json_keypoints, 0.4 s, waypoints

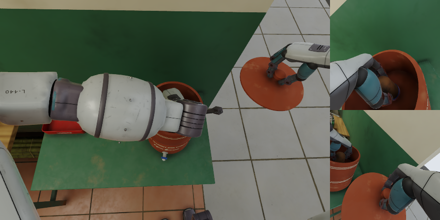R 511 -391 429, 5 2 -100, 91 41 6, 19, tips 20 37 153, 29 77 154, 5 75 154. L 547 -43 274, -1 -2 -100, -100 -9 1, 42, tips 22 -24 153, 30 -89 154, 5 -86 154. Camera 286 99 925, 39 -16 -91, -29 -95 4
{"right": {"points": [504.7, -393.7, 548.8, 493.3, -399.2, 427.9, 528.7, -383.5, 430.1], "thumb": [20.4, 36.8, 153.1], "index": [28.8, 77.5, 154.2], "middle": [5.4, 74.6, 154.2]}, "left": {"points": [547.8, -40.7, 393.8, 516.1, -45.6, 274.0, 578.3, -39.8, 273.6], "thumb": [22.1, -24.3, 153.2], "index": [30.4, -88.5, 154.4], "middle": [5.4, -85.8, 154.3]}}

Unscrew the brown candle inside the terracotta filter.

{"right": {"points": [503.9, -393.7, 551.3, 499.5, -396.1, 430.8, 521.2, -386.4, 432.2], "thumb": [21.2, 51.2, 149.6], "index": [28.5, 66.5, 151.0], "middle": [5.8, 70.0, 152.2]}, "left": {"points": [545.7, -42.1, 393.9, 529.8, -59.7, 273.9, 562.2, -24.3, 274.0], "thumb": [24.3, -56.4, 145.2], "index": [29.5, -67.0, 148.7], "middle": [6.6, -74.9, 150.2]}}
